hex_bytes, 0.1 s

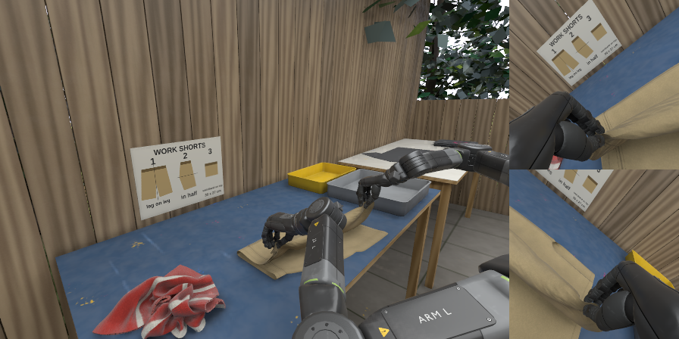R 393 376 867, -15 98 15, -67 -21 71, 0, tips 17 37 124, 22 52 126, 5 49 126, -12 47 122, -28 49 109. L 54 407 667, -25 93 26, 64 36 -67, 0, tips 16 -38 124, 22 -51 126, 5 -49 127, -12 -47 121, -28 -49 109. Base. Camera 491, -1 26 97, 100 3 0

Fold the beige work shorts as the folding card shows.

8058737AA800800800FFF8008008008008008008008008008008008008008008008027B87D47E0801806FFF800800800800800800800800800800800800800800800800800800
